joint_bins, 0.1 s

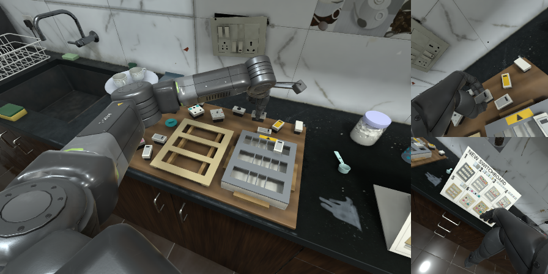R joints -34 69 69 120 91 -89 -1, 308 -464 225, 0 0 -100, 97 24 0, 96, tips 15 -12 123, 21 106 124, 4 106 125, -13 107 122, -28 104 102. L joints 74 40 -69 87 43 -80 62, 609 245 102, 1 0 -100, -95 -31 -1, 19, tips 15 -28 124, 24 -62 125, 7 -62 126, -10 -41 57, -21 -41 52. Torso joints 309. Base. Head 38 44. Camera 69 49 542, 54 44 -72, 61 -79 -2

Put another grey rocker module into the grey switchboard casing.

128 128 128 128 128 128 128 255 128 128 128 128 128 128 128 128 128 128 128 128 128 128 128 127 121 129 129 121 103 159 11 128 128 128 128 128 128 128 128 128 128 128 128 127 127 127 128 128 128 128 128 128
